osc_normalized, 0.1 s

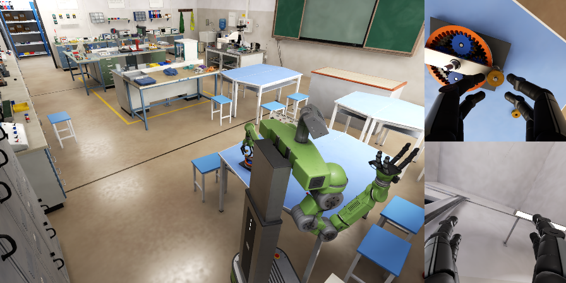R 325 -238 693, -9 -8 99, -99 -8 -9, 126, tips 18 -74 147, 18 74 147, -18 74 147, -18 -74 147. L 55 729 86, 0 -1 -100, -69 73 0, 37, tips 19 27 147, 18 -26 147, -18 -26 146, -18 26 146. Base. Camera -598 -882 1233, 18 84 -51, 98 -20 0

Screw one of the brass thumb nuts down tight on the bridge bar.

[0.000, 0.000, 0.000, 0.000, 0.000, 0.000, -1.00, 0.000, 0.000, 0.000, 0.000, 0.000, 0.000, 0.000, 0.000, 0.000, 0.000, 0.000, 0.000, -0.023, 0.010, 0.001, -0.002, 0.000, 0.351, 0.41, 0.000, 0.000, 0.000, 0.000, 0.000, 0.000, 0.000, 0.000, 0.000, 0.000, 0.000, 0.000, 0.000, 0.000, 0.000]
